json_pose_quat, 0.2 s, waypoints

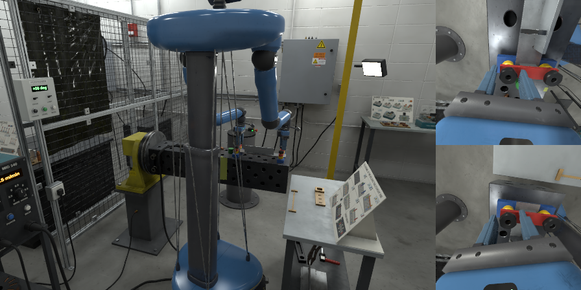R 561 -190 222, -1 0 -100, -85 -53 1, 46. L 488 102 221, 0 0 -100, -99 -15 0, 47. Base. Camera -1107 -709 791, 81 50 -31, 53 -85 1
{"right": {"position": [0.561, -0.190, 0.222], "rotation": [0.002, 0.875, -0.484, -0.002], "gripper": 0.046}, "left": {"position": [0.488, 0.102, 0.221], "rotation": [0.003, 0.758, -0.653, 0.000], "gripper": 0.047}, "base": [0.000, 0.000, 0.000]}

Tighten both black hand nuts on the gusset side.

{"right": {"position": [0.560, -0.190, 0.221], "rotation": [0.003, 0.875, -0.483, -0.002], "gripper": 0.006}, "left": {"gripper": 0.007}}
